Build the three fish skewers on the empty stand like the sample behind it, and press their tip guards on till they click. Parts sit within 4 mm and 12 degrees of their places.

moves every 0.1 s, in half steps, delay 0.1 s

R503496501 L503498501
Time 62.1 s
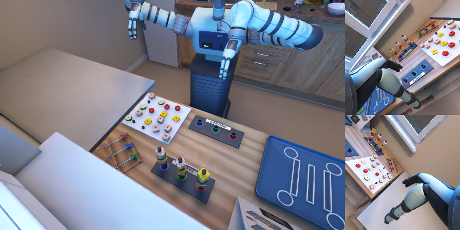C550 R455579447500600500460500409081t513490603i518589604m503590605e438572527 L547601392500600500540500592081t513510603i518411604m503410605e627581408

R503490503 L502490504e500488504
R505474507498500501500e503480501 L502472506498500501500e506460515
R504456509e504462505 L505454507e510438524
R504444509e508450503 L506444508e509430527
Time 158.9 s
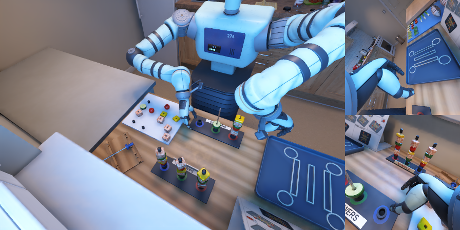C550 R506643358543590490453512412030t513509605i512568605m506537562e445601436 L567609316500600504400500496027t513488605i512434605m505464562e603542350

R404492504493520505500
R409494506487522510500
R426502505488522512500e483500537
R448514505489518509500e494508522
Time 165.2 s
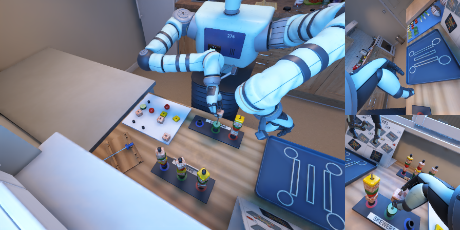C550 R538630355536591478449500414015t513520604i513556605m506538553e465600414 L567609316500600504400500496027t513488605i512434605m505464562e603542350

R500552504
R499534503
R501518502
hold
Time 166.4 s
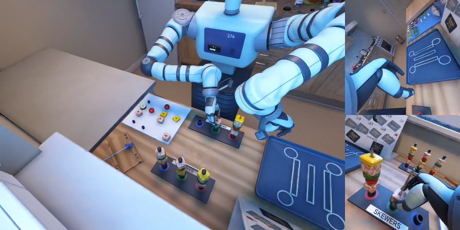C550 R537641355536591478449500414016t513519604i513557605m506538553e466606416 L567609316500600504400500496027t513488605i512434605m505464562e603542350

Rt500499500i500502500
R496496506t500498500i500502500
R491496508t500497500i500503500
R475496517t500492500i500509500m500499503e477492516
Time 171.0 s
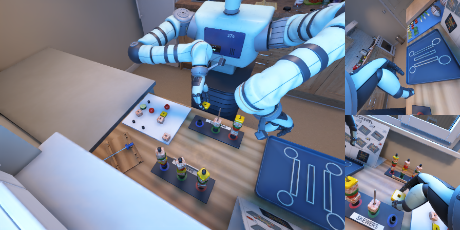C550 R526617360534591476443500418016t513518604i513557605m505537556e457589419 L567609316500600504400500496027t513488605i512434605m505464562e603542350

R545492483497490499500m500500498
R527498491497494499500
R513500499t500507499i501493499
R503498503t500504499i501495499m500500501
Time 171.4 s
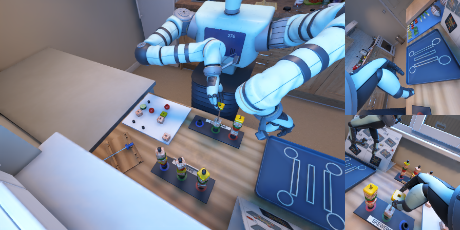C550 R538615355536591479449500414016t513519604i512557605m505537553e465588412 L567609316500600504400500496027t513488605i512434605m505464562e603542350

Rm500500502
Ri501495499m500500503
hold
R498502501
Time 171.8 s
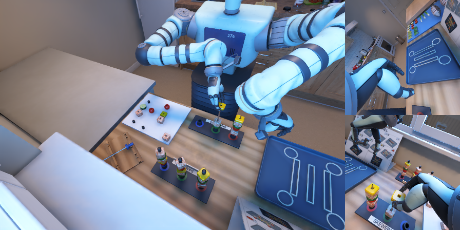C550 R538615355536591479449500414017t513518604i513557605m505537556e465588412 L567609316500600504400500496027t513488605i512434605m505464562e603542350

R500510500503498503500
R500516500
R501520502
R501532502
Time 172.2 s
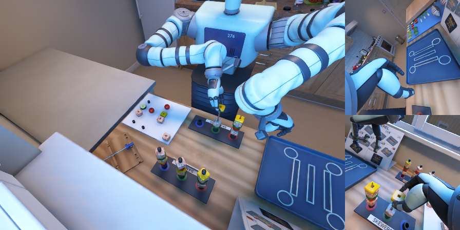C550 R538618355535592480450500413017t513518604i513557605m505537556e466589412 L567609316500600504400500496027t513488605i512434605m505464562e603542350

R500548504
R500558504
R499560503
R499548503
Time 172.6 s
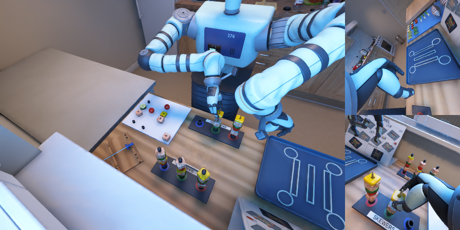C550 R538628355535592480450501413017t513518604i513557605m505537556e466597413 L567609316500600504400500496027t513488605i512434605m505464562e603542350

R500530504
R500512504t501505500i500496499m500499501
R502502504501500502500
R501498502
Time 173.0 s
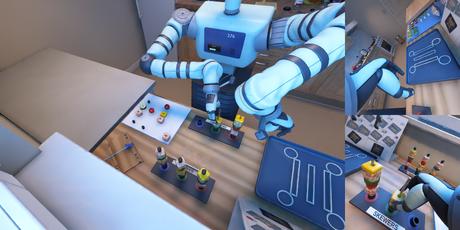C550 R538636355535591480450500413017t513518604i513557605m505537556e466602415 L567609316500600504400500496027t513488605i512434605m505464562e603542350

hold
hold
Rt500502500i500498500
R497498503t499500500i500499500
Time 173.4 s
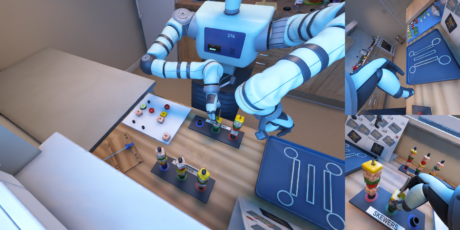C550 R538636355534592481450500413017t514518605i513558605m505536557e466602414 L567609316500600504400500496027t513488605i512434605m505464562e603542350

Rt500499500i500501500
R498498505t500498500i500502500
R496498506t500498500i500502500
R491496508t500497500i500503500
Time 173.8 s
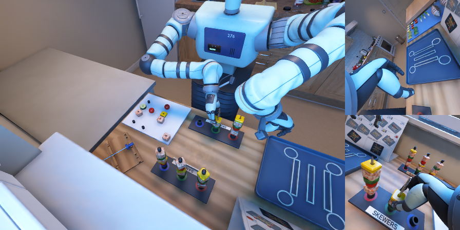C550 R537636355534592481450500413019t513516605i513559605m505536557e466602415 L567609316500600504400500496027t513488605i512434605m505464562e603542350

R477494516500498500500t500493500i500508500m500500502
R459492526500494500500t499495500m500500504
R442494538508486499500m500500504
R428500546517474499500
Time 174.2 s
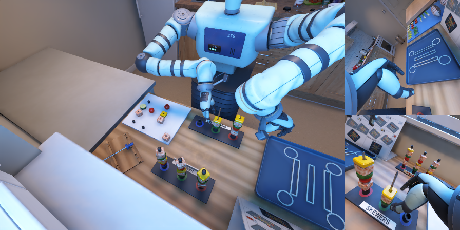C550 R528636360536592485455503411028t513511605i512567606m505536561e457601422 L567609316500600504400500496027t513488605i512434605m505464562e603542350

R420504551529462501500i500501500
R416506553536454504500m500500501
R416504553532454504500
R417504555520456502500
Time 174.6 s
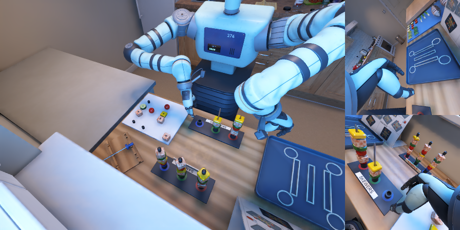C550 R512637371534593513480521404029t513510605i512568605m505536562e446597433 L567609316500600504400500496027t513488605i512434605m505464562e603542350

R416506557504462500500
R415508560489470494500e460520615
R415510562477476486500e469528637
R421512559471480482500
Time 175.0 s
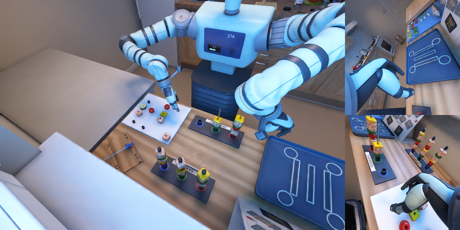C550 R491640385533593518509516402029t513510605i512568605m505536562e434598463 L567609316500600505400500496027t513488605i512434605m505464562e603542350

R438516548473484483500
R459522531481488486500
R479520513491490493500
R494514502
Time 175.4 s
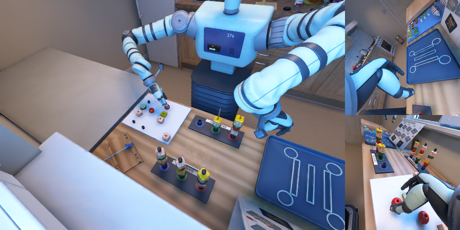C550 R481643392541591508519500402029t513510605i512568605m505536562e433600479 L567609317500600504400500496027t513488605i512434605m505464562e603542350

R501506502500496500500
hold
R503498501
hold
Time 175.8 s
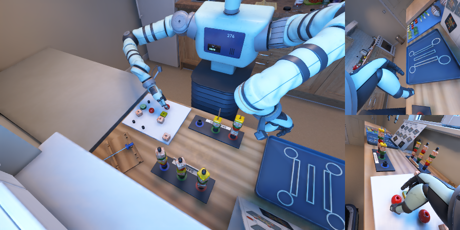C550 R481645392541591509521500402029t513510605i512568605m505536562e434602480 L567609316500600504400500496027t513488605i512434605m505464562e603542350

R503500501t500503500i500497500
R503514501t500505500i500495500
R504528500i500495500
R503526501500502500500t500505500i500494500
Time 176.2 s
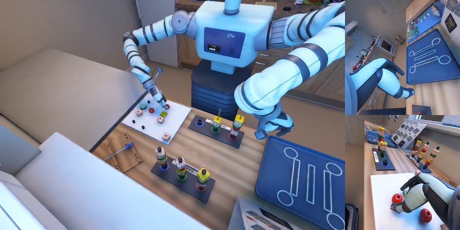C550 R481648392541591509521500402025t513513605i512564606m505536562e434603480 L567609316500600504400500496027t513488605i512434605m505464562e603542350

R501516502t500505500i500494500
R503506501t500505500i500494500
Rt500505500i500494500
Rt500501500i500498500
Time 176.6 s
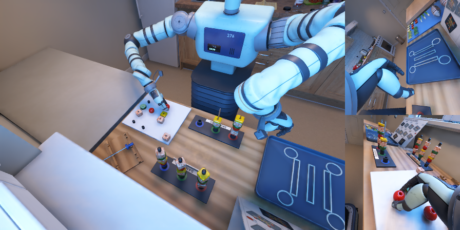C550 R481651392541591509521500402016t513518605i512558606m505536562e435605480 L567609316500600504400500496027t513488605i512434605m505464562e603542350

Rt500505499i501495499
Rt500509498i501491498m500500497
hold
Rt501510498i501490498m500500497
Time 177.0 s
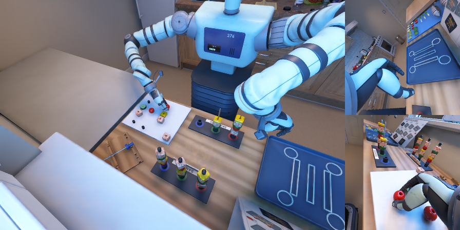C550 R481651392541591509521500402014t512520605i513557606m505536561e435605480 L567609316500600504400500496027t513488605i512434605m505464562e603542350

R503494501t501508498i501491498m500500497
R503476501t501505499i501494499
R506456498i501495499m500500498
R523448488500504500500m500501499
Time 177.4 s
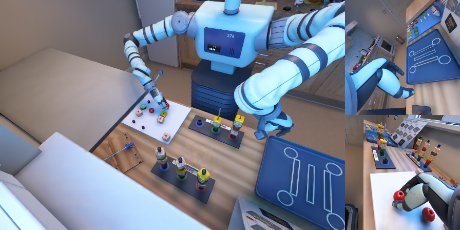C550 R481647391541591509521500402014t513520605i513556606m505536557e434603480 L567609316500600504400500496027t513488605i512434605m505464562e603542350

R542446476500508500500
R559446464500512500500
R572446454500514500500
R577444452500514500500t500507499i500493498
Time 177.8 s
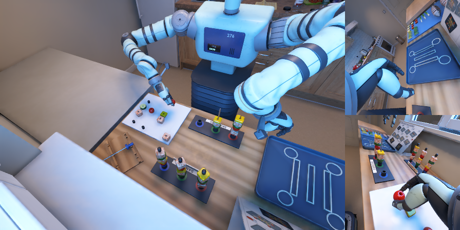C550 R491637385542591506514500401014t513520605i513556606m505537556e433600472 L567609316500600504400500496027t513488605i512434605m505464562e603542350

R579444451499516498500t501508499m500500499
R579444451499516498500t501509498i501492498
R580444453500516500500t501510498i501491498m500500498
R578444454500516500500m500500498
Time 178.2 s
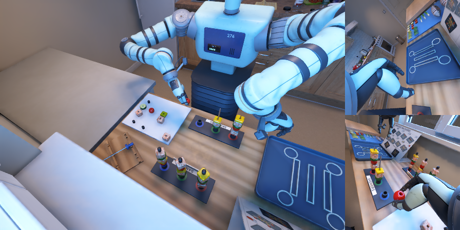C550 R509625374542591501502501400014t513520605i513556605m505537556e437598452 L567609316500600504400500496027t513488605i512434605m505464562e603542350

R579444451499516498500
R581452451497516499500m500501498e555474405
R581462451498516501500e564478410
R571478457500514500500
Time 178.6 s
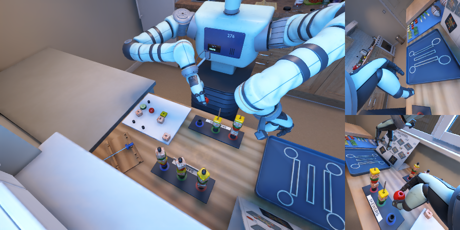C550 R526615363542591496490500400014t513520605i512556605m505538553e447591430 L567609316500600504400500496027t513488605i512434605m505464562e603542350

R555490466499512498500
R535496481497508499500
R520498491
Rt500506499i501494499m500499501
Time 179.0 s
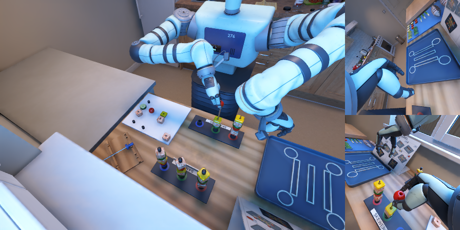C550 R537613356541591493483500401014t513520605i512556605m505538553e458588418 L567609316500600504400500496027t513488605i512434605m505464562e603542350

R501498502500502500500t500505499i501495499m500499502
R499498503m500499503
hold
R499500503m500500502
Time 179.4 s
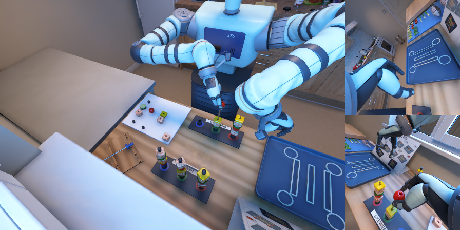C550 R538613355541591493482500402014t513520605i513556606m505537555e459587417 L567609316500600504400500496027t513488605i512434605m505464562e603542350

R501508502
R501516502
R501520502
R501522502
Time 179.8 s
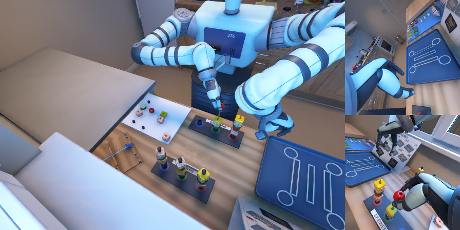C550 R538616355541591493482500402014t513520605i513556606m505537556e459589417 L567609316500600504400500496027t513488605i512434605m505464562e603542350

R501532502
R501544502
R499550503
R500548504
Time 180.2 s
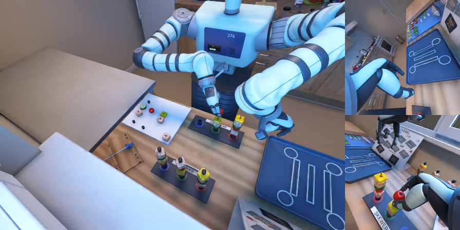C550 R538625355541591493482500402014t513520605i513556606m505537556e459595418 L567609316500600504400500496027t513488605i512434605m505464562e603542350

R500534504
R499518503
hold
R501500502
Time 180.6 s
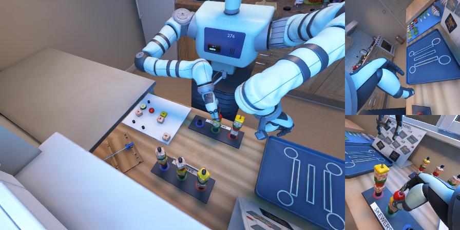C550 R538632355541591493482500402014t513520605i513556606m505537556e460601419 L567609316500600504400500496027t513488605i512434605m505464562e603542350

hold
hold
R499496503t500504499i500496499m500500501
R497496503t500501500i500499500
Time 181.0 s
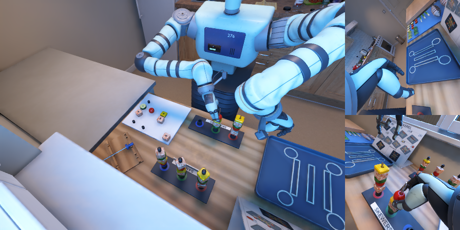C550 R538632355541591493482500402014t513520605i513556606m505537556e460601419 L567609316500600504400500496027t513488605i512434605m505464562e603542350

Rt500499500i500501500m500500499
R497498503t500499500i500501500m500500499
R495498504t500498500i500502500
R489496505t500498500i500502500
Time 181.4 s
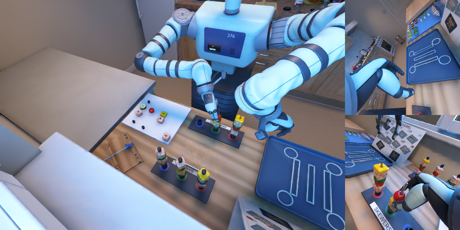C550 R537632355541591493482500402017t513518605i513558606m506537556e459601419 L567609316500600504400500496027t513488605i512434605m505464562e603542350

R473494507t500495500i500506500m500500501
R455494512t500491500i500510500m500500504
R436498518504502498500t500494500m500500505
R421504523508504499500m500500504
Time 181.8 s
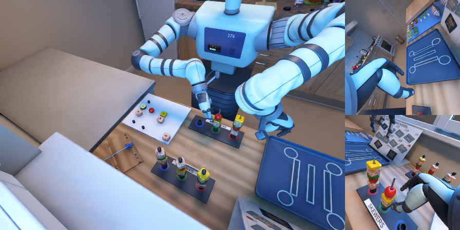C550 R530632357542591493482500402027t513512605i512566606m506537558e455601423 L567609316500600504400500496027t513488605i512434605m505464562e603542350

R411510525512506497500m500500503
R405514527516506496500
R403514528514506496500
R403514528510510498500
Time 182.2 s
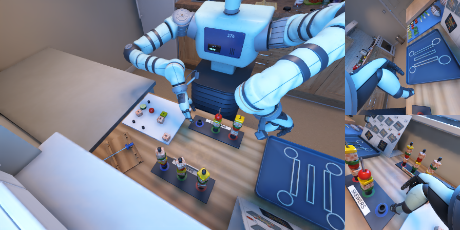C550 R509635362544590499478510403030t513510605i513569606m506537562e444599436 L567609316500600504400500496027t513488605i512434605m505464562e603542350

R404514530503514501500
R406516529494516502500
R408516530489518505500
R415516530486520508500
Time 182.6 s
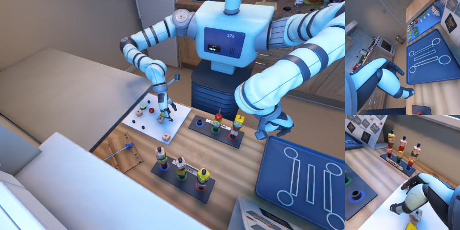C550 R488639367543590494467510406030t513510605i513569606m506537562e436598453 L567609316500600504400500496027t513488605i512434605m505464562e603542350

R432522524488518507500
R453526518491514504500
R475522508494510502500
R493514503
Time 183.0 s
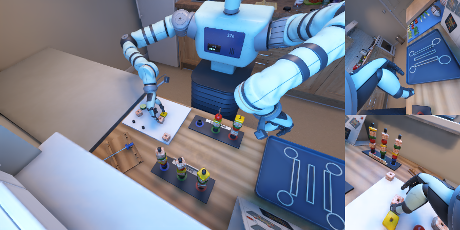C550 R474644371538590482456501410030t513510605i513569606m506537562e434600467 L567609317500600504400500496027t513488605i512434605m505464562e603542350

R501506502
hold
hold
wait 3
R504496498
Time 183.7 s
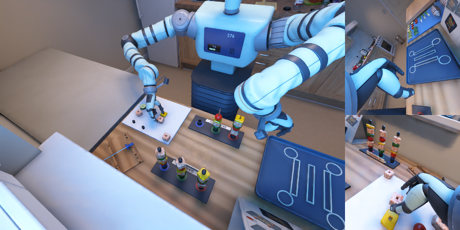C550 R473646371538591481455500411030t513510605i513569606m506537562e434601468 L567609316500600504400500496027t513488605i512434605m505464562e603542350

hold
hold
hold
R503510501500502500500t500505500i500497500
R502522499
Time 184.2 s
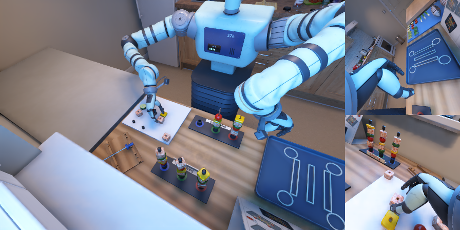C550 R474646371538591481455500411030t513510605i513569606m506537562e434602467 L567609316500600504400500496027t513488605i512434605m505464562e603542350

R502520499t500505500i500495500
R501512502t500504500i500494500
R501504502t500504500i500493500
Rt500504500i500492500
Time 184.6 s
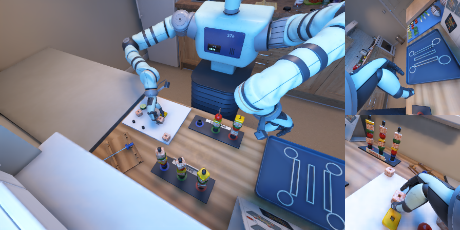C550 R473650371538591481454500411021t513516605i513562606m506537562e435605467 L567609316500600504400500496027t513488605i512434605m505464562e603542350

Rt500505500i500492500
Rt500505500i500492500
Rt500504499i501494498
R501494502t501508498i502491497m500500498
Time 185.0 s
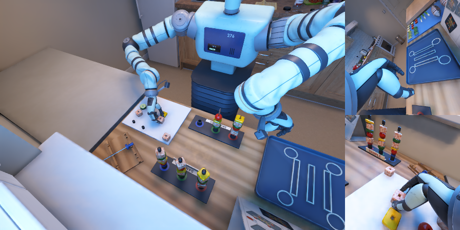C550 R474650371538591481454500411016t513518605i512557607m506537562e435605467 L567609316500600504400500496027t513488605i512434605m505464562e603542350

R503476501t501509498m500500497
R509456501t501511498i501491498
R524448496m500500497
R545446489500502500500
